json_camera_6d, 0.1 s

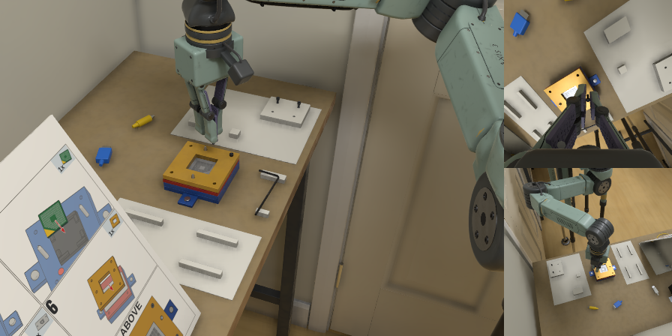R -63 -66 878, -2 77 64, 77 -39 50, 5. Base. Camera 594, 3 -76 -64
{"arm": {"position": [-0.063, -0.066, 0.878], "rotation": [-0.633, -0.508, 0.584, 0.774, -0.392, 0.498], "gripper": 0.005}, "base": [0.000, 0.000, 0.000]}

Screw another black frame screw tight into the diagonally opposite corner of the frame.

{"arm": {"position": [-0.093, -0.049, 0.858], "rotation": [-0.915, -0.274, 0.295, 0.402, -0.581, 0.708], "gripper": 0.000}, "base": [0.000, 0.000, 0.000]}
